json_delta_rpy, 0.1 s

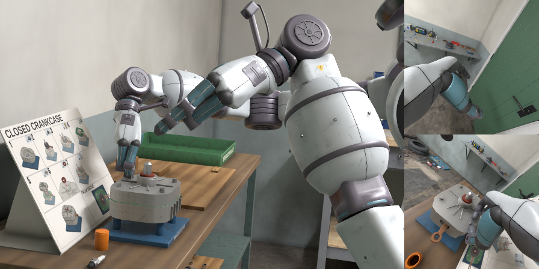R 791 38 980, 0 1 -100, -21 98 1, 10, tips 24 37 133, 26 80 135, 8 55 93. L 534 590 1228, 79 5 -61, 9 -100 4, 68, tips 21 2 153, 21 -118 155, 9 -54 93. Base. Camera 272 1553 1380, 21 -96 -17, -97 -23 7

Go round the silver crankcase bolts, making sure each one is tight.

{"right": {"position": {"x": 0.1, "y": 0.4, "z": 0.1}, "rotation": {"roll": -0.1, "pitch": 0.2, "yaw": -0.4}}}
